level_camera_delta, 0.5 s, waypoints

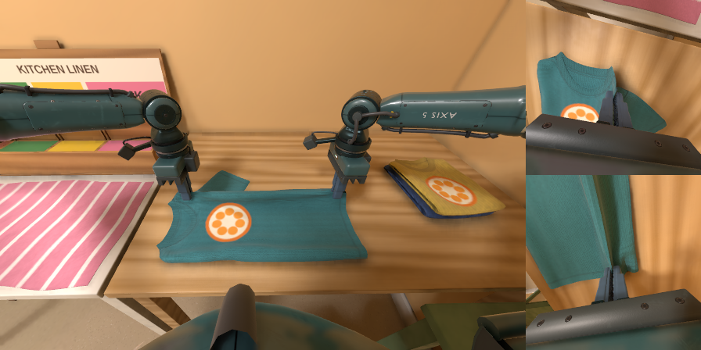R 186 359 341, 0 100 -7, -2 7 100, 4. L -188 355 334, 0 100 -7, -2 7 100, 4. Base. Head -6 41. Camera 402, 0 66 75, 100 0 0

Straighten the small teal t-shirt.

R502422416476500499502 L501403417476500500501
